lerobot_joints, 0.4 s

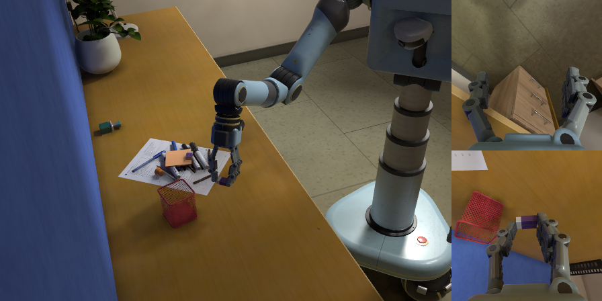R joints 44 19 78 21 -97 -10, 650 -376 109, 38 4 -92, -12 99 -1, 32. L joints 53 0 63 0 -115 0, 613 241 83, -5 0 -100, 0 100 0, 104. Torso joints 370. Camera 1463 111 914, -69 -40 -60, -45 89 -7
{"right_j1.pos": 44.3, "right_j2.pos": 19.1, "right_j3.pos": 78.4, "right_j4.pos": 20.6, "right_j5.pos": -96.5, "right_j6.pos": -10.4, "right_grip.pos": 31, "left_j1.pos": 53.4, "left_j2.pos": 0.0, "left_j3.pos": 63.1, "left_j4.pos": 0.2, "left_j5.pos": -115.0, "left_j6.pos": 0.0, "left_grip.pos": 100, "t1.pos": 370.1}

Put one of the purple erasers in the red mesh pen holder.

{"right_j1.pos": 56.2, "right_j2.pos": 21.1, "right_j3.pos": 61.2, "right_j4.pos": 14.8, "right_j5.pos": -90.7, "right_j6.pos": -12.4, "right_grip.pos": 23, "left_j1.pos": 53.4, "left_j2.pos": 0.0, "left_j3.pos": 62.9, "left_j4.pos": 0.2, "left_j5.pos": -114.9, "left_j6.pos": 0.0, "left_grip.pos": 100, "t1.pos": 370.1}
